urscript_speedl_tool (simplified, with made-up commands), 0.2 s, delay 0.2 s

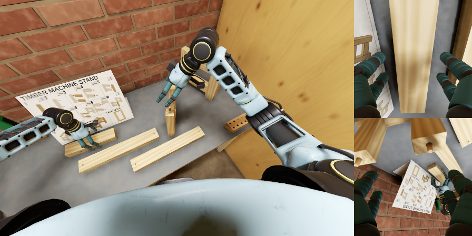R -36 370 349, -49 86 10, -24 -2 -97, 104, tips 18 -60 131, 19 60 131, -19 60 131, -19 -60 131. L -461 631 250, 0 100 0, 41 0 -91, 79, tips 19 48 132, 19 -48 132, -19 -48 131, -19 48 131. Base. Camera 1450, 0 86 51, 100 0 0

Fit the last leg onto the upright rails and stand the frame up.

right: speedl(in_tool([0.000, 0.000, 0.000, 0.00, 0.00, 0.00]), a=5)
right: rq_move(17)
right: set_thumb([0.000, 0.000, 0.000])
right: set_index([0.000, 0.000, 0.000])
right: set_middle([0.000, 0.000, 0.000])
right: set_ring([0.000, 0.000, 0.000])
left: speedl(in_tool([-0.002, 0.000, 0.028, 0.00, 0.00, 0.00]), a=5)
left: rq_move(134)
left: set_thumb([0.000, -0.010, -0.005])
left: set_index([0.000, 0.007, -0.002])
left: set_middle([0.000, -0.014, 0.000])
left: set_ring([0.000, -0.007, -0.002])
set_base([0.000, 0.000, 0.00])
